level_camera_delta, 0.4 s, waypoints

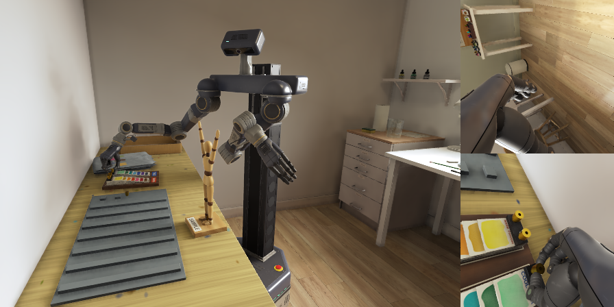R -598 484 1342, 1 100 1, -56 1 -83, 3, tips 17 34 106, 18 60 108, 6 44 68, -9 40 60, -21 40 55. L 205 348 993, 69 65 31, -15 -29 95, 96, tips 15 12 123, 21 -106 124, 4 -106 125, -13 -107 122, -28 -104 102. Base. Camera 533, 0 27 96, 100 -1 0

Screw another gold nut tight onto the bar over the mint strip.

R502500500501587501498t501503499i501497499m500501496r500501498l500501497 L500500500500500500500 B501501500
